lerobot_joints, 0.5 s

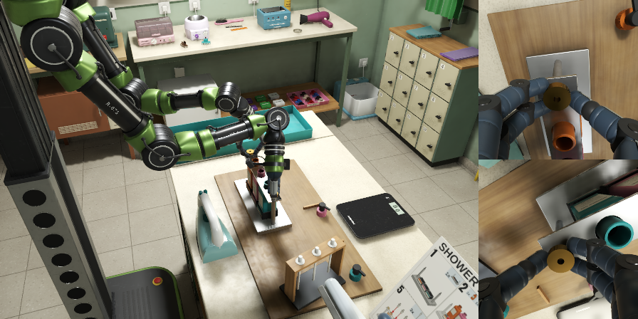R joints -2 23 75 -39 -110 -77, 581 -267 167, 0 0 -100, 35 94 0, 17, tips 0 -17 145, 12 17 147, -12 17 147. L joints -28 17 83 -12 -62 -162, 581 -28 167, 0 0 -100, 98 -21 0, 15, tips 0 18 145, 12 -17 147, -12 -12 147. Torso joints 833. Base. Camera 237 -1160 1006, 21 78 -59, 96 -28 -3
{"right_j1.pos": -2.3, "right_j2.pos": 22.5, "right_j3.pos": 75.3, "right_j4.pos": -39.2, "right_j5.pos": -110.3, "right_j6.pos": -76.8, "right_grip.pos": 13, "right_thumb_x.pos": 0.0, "right_thumb_y.pos": -16.8, "right_thumb_z.pos": 144.8, "right_index_x.pos": 11.5, "right_index_y.pos": 16.7, "right_index_z.pos": 146.5, "right_middle_x.pos": -11.5, "right_middle_y.pos": 17.0, "right_middle_z.pos": 146.7, "left_j1.pos": -28.4, "left_j2.pos": 17.0, "left_j3.pos": 83.3, "left_j4.pos": -11.6, "left_j5.pos": -62.1, "left_j6.pos": -162.1, "left_grip.pos": 12, "left_thumb_x.pos": 0.0, "left_thumb_y.pos": 17.6, "left_thumb_z.pos": 144.9, "left_index_x.pos": 11.5, "left_index_y.pos": -17.4, "left_index_z.pos": 146.9, "left_middle_x.pos": -11.5, "left_middle_y.pos": -12.3, "left_middle_z.pos": 146.6, "t1.pos": 832.9, "forward.pos": 0.0, "left.pos": 0.0, "turn_left.pos": 0.0}

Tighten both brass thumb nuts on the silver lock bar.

{"right_j1.pos": -2.2, "right_j2.pos": 22.8, "right_j3.pos": 74.9, "right_j4.pos": -39.0, "right_j5.pos": -110.7, "right_j6.pos": -76.7, "right_grip.pos": 1, "right_thumb_x.pos": 0.0, "right_thumb_y.pos": -6.6, "right_thumb_z.pos": 141.2, "right_index_x.pos": 11.5, "right_index_y.pos": 9.9, "right_index_z.pos": 144.3, "right_middle_x.pos": -11.5, "right_middle_y.pos": 7.6, "right_middle_z.pos": 143.5, "left_j1.pos": -28.3, "left_j2.pos": 16.9, "left_j3.pos": 83.5, "left_j4.pos": -11.1, "left_j5.pos": -62.0, "left_j6.pos": -162.9, "left_grip.pos": 1, "left_thumb_x.pos": 0.0, "left_thumb_y.pos": 9.9, "left_thumb_z.pos": 141.8, "left_index_x.pos": 11.5, "left_index_y.pos": -7.0, "left_index_z.pos": 143.6, "left_middle_x.pos": -11.5, "left_middle_y.pos": -4.4, "left_middle_z.pos": 143.5, "t1.pos": 833.1, "forward.pos": 0.1, "left.pos": 0.1, "turn_left.pos": 0.0}
